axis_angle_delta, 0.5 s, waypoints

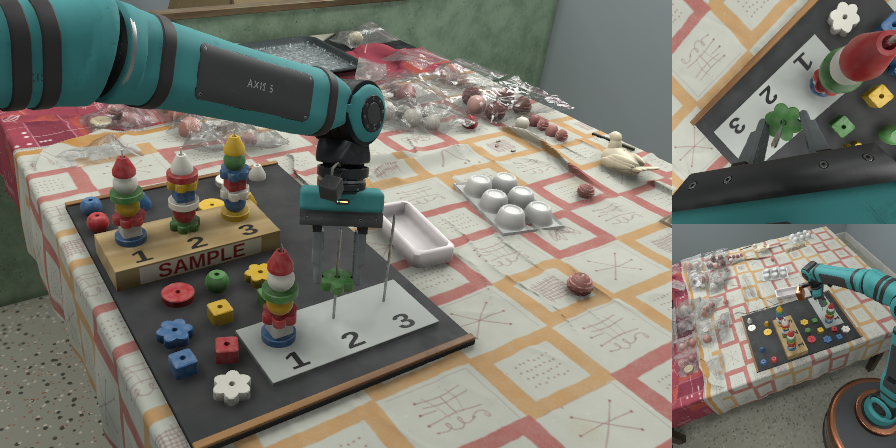R 625 224 90, -11 -33 -94, -95 30 0, 42. Camera 337 -487 636, 31 80 -52, 94 -33 7

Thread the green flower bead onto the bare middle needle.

position: 0.0 0.0 -5.8; rotation: 0.41 -0.81 0.43 0.5; gripper: 5.7
